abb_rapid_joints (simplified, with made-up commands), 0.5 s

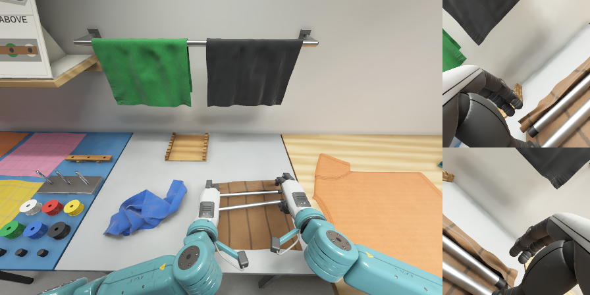R joints 23 49 -57 136 -27 -74 75, 453 -183 813, 49 0 -87, 87 -1 49, 50, tips 15 15 125, 21 79 126, 4 80 125. L joints 28 17 -72 125 -41 -90 66, 428 25 812, 49 0 -87, -87 1 -49, 49, tips 15 -15 125, 21 -79 125, 4 -79 126. Torso joints 233. Base. Head 0 45. Camera 181 0 1289, 71 0 -71, 0 -100 0
T_ROB_R: MoveAbsJ [22.9,48.6,-56.6,136.3,-27.5,-73.7,74.7], v10, fine, tool0;
T_ROB_R: g_MoveTo 49.7;
T_ROB_R: Set_thumb [15.4,14.6,124.8];
T_ROB_R: Set_index [21.2,78.9,125.7];
T_ROB_R: Set_middle [3.8,79.7,125.3];
T_ROB_L: MoveAbsJ [28.3,17.0,-71.6,124.6,-41.2,-90.2,65.6], v10, fine, tool0;
T_ROB_L: g_MoveTo 49.3;
T_ROB_L: Set_thumb [15.1,-14.9,124.9];
T_ROB_L: Set_index [20.8,-79.0,125.5];
T_ROB_L: Set_middle [4.5,-79.3,125.7];
Set_torso [233.0];
Set_base [0.0,0.0,0.0];
Set_head [0.1,45.0];

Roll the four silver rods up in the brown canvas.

T_ROB_R: MoveAbsJ [23.3,48.0,-56.3,134.8,-25.5,-73.6,74.3], v20, fine, tool0;
T_ROB_R: g_MoveTo 49.8;
T_ROB_R: Set_thumb [15.5,14.3,124.8];
T_ROB_R: Set_index [21.2,78.8,125.6];
T_ROB_R: Set_middle [3.8,79.7,125.2];
T_ROB_L: MoveAbsJ [27.8,16.5,-70.7,123.5,-39.3,-90.3,65.4], v20, fine, tool0;
T_ROB_L: g_MoveTo 49.7;
T_ROB_L: Set_thumb [15.2,-14.6,124.9];
T_ROB_L: Set_index [20.8,-79.7,125.4];
T_ROB_L: Set_middle [4.5,-79.4,125.7];
Set_base [-0.1,-0.2,0.0];
Set_head [0.1,44.9];
